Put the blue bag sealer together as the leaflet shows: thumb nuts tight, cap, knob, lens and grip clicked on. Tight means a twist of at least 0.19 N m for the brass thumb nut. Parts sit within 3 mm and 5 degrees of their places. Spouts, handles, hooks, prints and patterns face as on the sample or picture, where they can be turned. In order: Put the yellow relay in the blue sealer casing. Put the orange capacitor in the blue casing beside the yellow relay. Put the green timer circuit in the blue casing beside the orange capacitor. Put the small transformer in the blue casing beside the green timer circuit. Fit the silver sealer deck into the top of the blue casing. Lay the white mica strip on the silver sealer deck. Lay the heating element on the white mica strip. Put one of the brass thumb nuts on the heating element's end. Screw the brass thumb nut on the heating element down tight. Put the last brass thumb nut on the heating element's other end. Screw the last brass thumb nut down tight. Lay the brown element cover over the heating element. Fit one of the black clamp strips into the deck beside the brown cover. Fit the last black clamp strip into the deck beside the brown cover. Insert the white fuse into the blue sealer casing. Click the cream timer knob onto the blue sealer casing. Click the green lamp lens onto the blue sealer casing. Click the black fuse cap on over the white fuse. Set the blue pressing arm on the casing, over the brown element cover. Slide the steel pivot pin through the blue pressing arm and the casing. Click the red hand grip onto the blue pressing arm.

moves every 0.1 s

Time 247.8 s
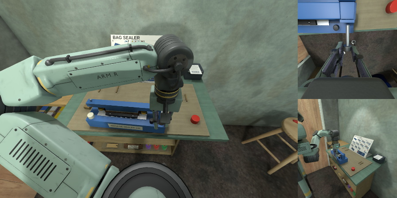C547 R510591306500600499599500488022e423544286

R500514499
hold
R499501500
hold
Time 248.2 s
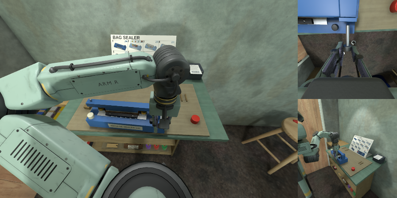C547 R510595306500600499599500489022e423545286

R500500500
hold
R501500502
R500500504
R500499505
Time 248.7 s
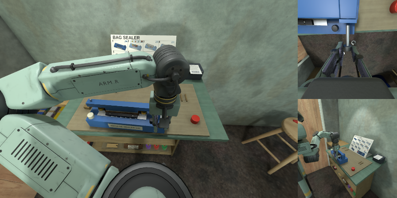C547 R510595307500600499599500489022e423545287

R501499505
R501500505
R501500505
R501500505
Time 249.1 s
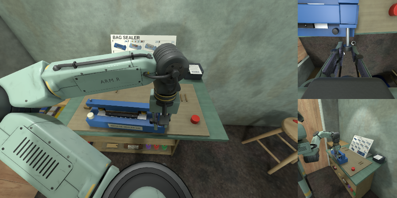C547 R511595309500600499599500489022e423545288

R500500505
R500499505
R501499506
R501500506
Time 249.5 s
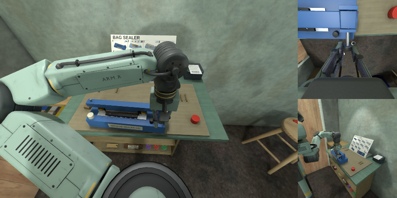C547 R511595311500600499599500489022e424545289

R500500505
R500500505
R501500505
R501500505
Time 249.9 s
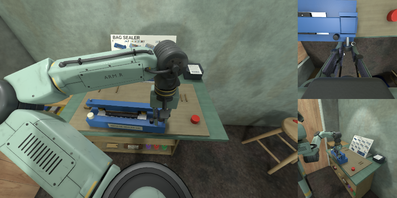C547 R511595313500600499599500489022e425546290

R500500505
R500499506
R501499506
R501500505
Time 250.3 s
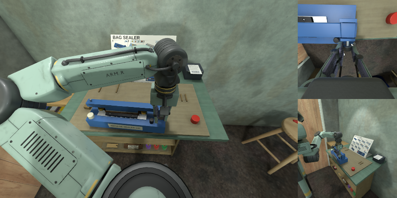C547 R511595316500600499599500489022e425546291

R500500505
R500500503
hold
hold
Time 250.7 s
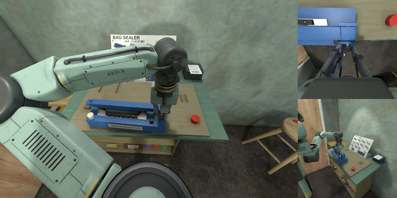C547 R512595317500600499599500489022e426546292

R500500500500500500510
R500500500500500500506
hold
hold
R500500499
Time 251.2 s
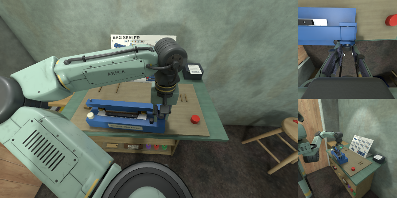C547 R512595317500600499599500489028e426546292

R500500496e499496496
R499500493
R496500493
R494500495
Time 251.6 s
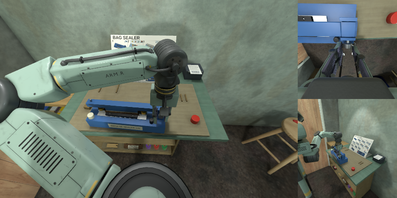C547 R511595315500600499599500489028e425545290

R491500498
R490500500
R493500501
hold
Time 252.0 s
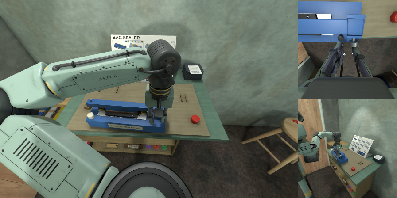C547 R507595314500600499599500489028e422547287

hold
hold
R500500501
R500500504
R501500506
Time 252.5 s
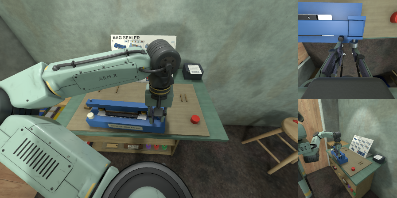C547 R507595315500600499599500489028e422547287

R501500505
R501500505
R500500506
R500500504
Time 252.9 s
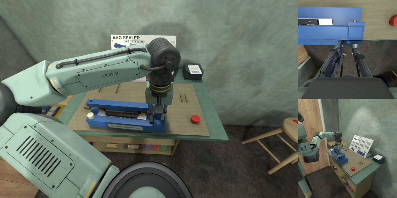C547 R508595318500600499599500489028e423547289

R500500502
hold
R500500500
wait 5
R500491499
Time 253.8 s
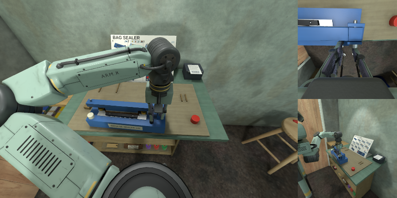C547 R508595318500600499599500489028e423547289

R502482498
R510479501500503500500
R521482506500506500528
R536489511500511500500
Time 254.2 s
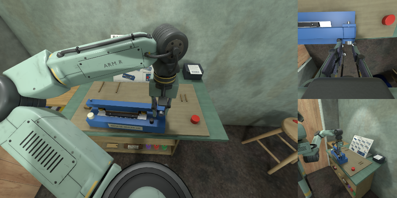C547 R512587319500600500599500484029e427543293

R548497514500514500500e538486541
R553510515501515500500e543497547
R552521515501516500500e543516551
R551531514500516499500e542522547
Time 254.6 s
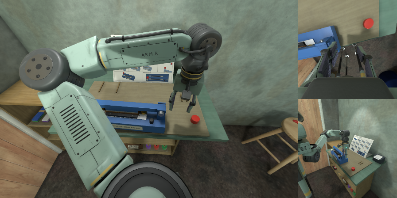C547 R534590325499600500593500462056e446543313

R547536513500514499500
R542536512501512499500
R538535511501512499500
R529530509501509499500
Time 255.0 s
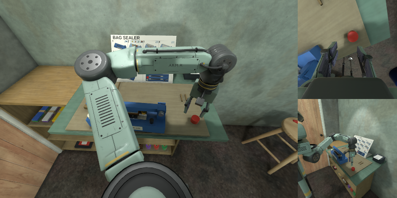C547 R553605329500600499583500445056e463550327

R518524505501505499500
R508517502
R502510501500501500500
hold
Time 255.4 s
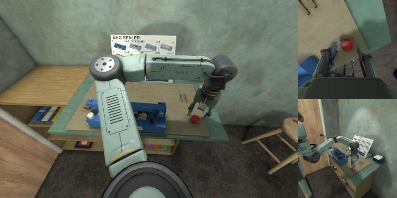C547 R558613331500600500581500441056e468554330

R500502500
Re498498499
hold
hold
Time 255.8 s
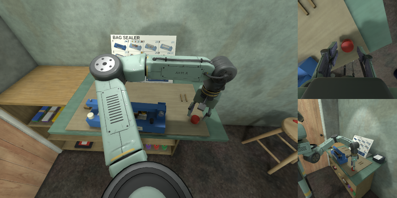C547 R558614331500600500581500441056e468554330

R500505500
R500511500
R500514500
R500514500501500499500
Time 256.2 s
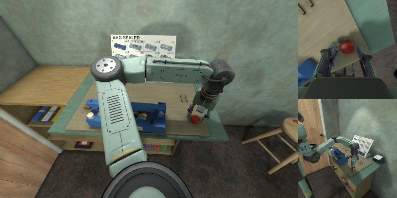C547 R558617331500600500581500441056e468556330

R500511499
R500507500
hold
hold
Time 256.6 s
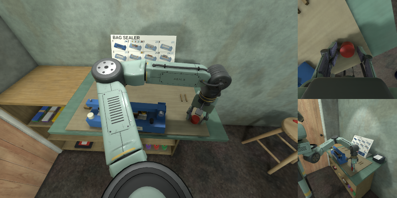C547 R558621331501600500581500441056e467558331

R500500500500500500471
hold
hold
hold
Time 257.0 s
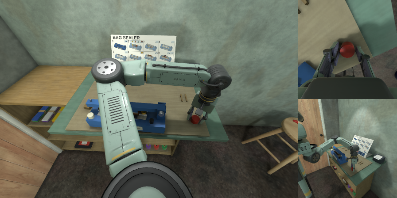C547 R558621331501600500581500441043e467558331

hold
hold
hold
hold
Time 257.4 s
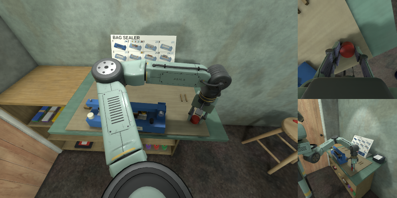C547 R558621331501600500581500441039e467558331

hold
hold
R498490500
R493478500500502500500e494487494
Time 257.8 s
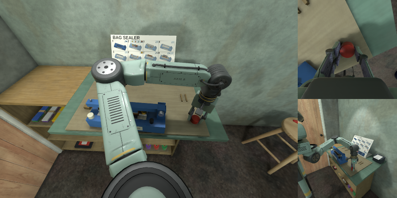C547 R558619331501600500581500441039e467557330

R480465501500505500500
R467456501500508500500
R459453502499510501500
R455453502499511501500e466490476
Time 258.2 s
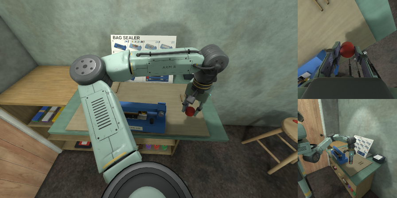C547 R545602332501600501574500432039e455552323

R453455502499512501500e465493474
R449459502500513501500e465495471
R443467503500514501500e461492462
R440478503499515501500e460490455
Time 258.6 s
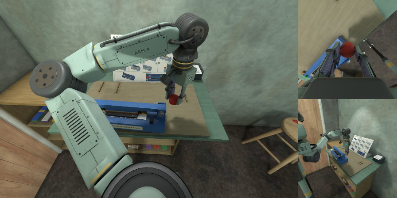C547 R523584333501600501559500419039e439548310

R437488503499516501500e461492450
R434495503500517501500e463496446
R433499503500517500500e467500445
R434500503500516500500e474501448
